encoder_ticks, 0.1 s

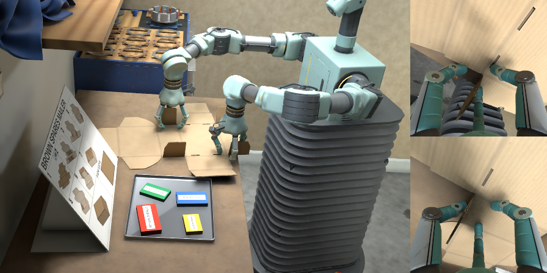R joints 93 11 -93 62 -122 109 108, 611 -65 872, 0 0 -100, 5 100 0, 51, tips 0 -33 147, 29 17 147, -29 17 147. L joints 108 34 -112 114 -106 87 18, 445 141 869, 0 -1 -100, 84 -55 1, 49, tips 0 33 147, 28 -16 147, -28 -16 147. Torso joints 267. Base. Camera 922 1489 1787, -24 -82 -52, -97 23 8
3109,2178,994,2751,663,3286,3282,51,0,-33,147,29,17,147,-29,17,147,3278,2431,779,3350,837,3041,2251,49,0,33,147,28,-16,147,-28,-16,147,267,0,0,2048

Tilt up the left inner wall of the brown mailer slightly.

3108,2179,996,2762,662,3288,3294,50,0,-33,147,29,17,147,-29,17,147,3281,2437,775,3350,835,3042,2244,50,0,33,147,28,-16,146,-29,-16,147,267,0,0,2048
